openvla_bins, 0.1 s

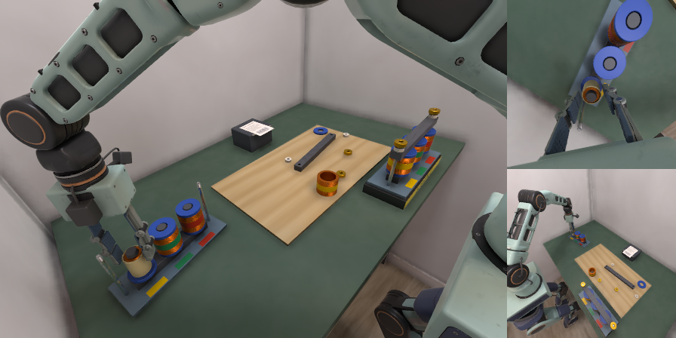R -239 161 472, 9 82 57, 99 -12 2, 51. Base. Camera 1276, -9 -82 -57

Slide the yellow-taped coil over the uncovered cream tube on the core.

128 123 125 128 128 128 94 128 128 128
